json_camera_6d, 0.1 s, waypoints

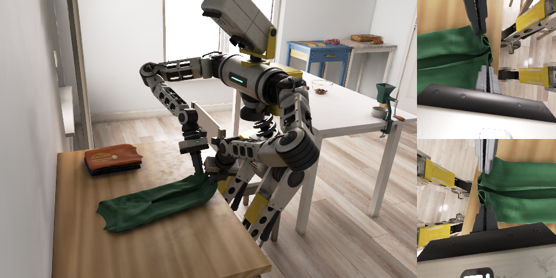R -36 119 1342, 20 98 -3, -70 13 -70, 4. L 18 153 1271, -26 62 74, 96 7 28, 4. Base. Camera 710, 3 -91 -41
{"right": {"position": [-0.036, 0.119, 1.342], "rotation": [0.685, -0.164, -0.710, -0.700, 0.125, -0.703], "gripper": 0.004}, "left": {"position": [0.018, 0.153, 1.271], "rotation": [-0.119, -0.783, 0.610, 0.958, 0.072, 0.279], "gripper": 0.004}, "base": [0.000, 0.000, 0.000]}

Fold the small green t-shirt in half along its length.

{"right": {"position": [-0.040, 0.112, 1.334], "rotation": [0.688, -0.165, -0.707, -0.696, 0.127, -0.707], "gripper": 0.001}, "left": {"position": [0.013, 0.146, 1.262], "rotation": [-0.111, -0.782, 0.614, 0.958, 0.081, 0.276], "gripper": 0.002}, "base": [0.000, 0.000, 0.000]}
